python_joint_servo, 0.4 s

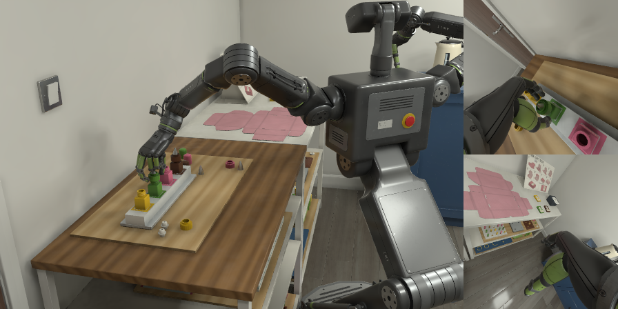R joints -1 114 33 122 -78 74 -136, 383 -306 314, 0 0 -100, 100 0 0, 96, tips 15 -12 123, 21 106 124, 4 106 125, -13 107 122, -28 104 102. L joints 28 128 -65 103 79 -64 112, 147 705 118, 1 0 -100, 44 -90 0, 45, tips 14 -17 124, 24 -77 125, 6 -77 125, -10 -40 66, -21 -39 59. Torso joints 343. Base. Camera -1220 925 707, 88 -31 -36, -34 -94 -3
right.servo_j([-0.020, 1.992, 0.574, 2.123, -1.355, 1.288, -2.371])
right.gripper.move(0.096)
right.move_thumb(0.015, -0.012, 0.123)
right.move_index(0.021, 0.106, 0.124)
right.move_middle(0.004, 0.106, 0.125)
right.move_ring(-0.013, 0.107, 0.122)
right.move_little(-0.028, 0.104, 0.102)
left.servo_j([0.494, 2.238, -1.143, 1.803, 1.381, -1.117, 1.951])
left.gripper.move(0.045)
left.move_thumb(0.014, -0.017, 0.124)
left.move_index(0.024, -0.077, 0.125)
left.move_middle(0.006, -0.077, 0.125)
left.move_ring(-0.010, -0.040, 0.066)
left.move_little(-0.021, -0.039, 0.059)
torso.move(0.343)
base.move(0.000, 0.000, 0.000)

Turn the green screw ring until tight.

right.servo_j([-0.019, 1.990, 0.573, 2.125, -1.356, 1.289, -2.370])
left.servo_j([0.270, 2.000, -0.848, 1.379, 1.715, -1.661, 2.461])
left.move_thumb(0.015, -0.016, 0.125)
left.move_little(-0.021, -0.039, 0.060)
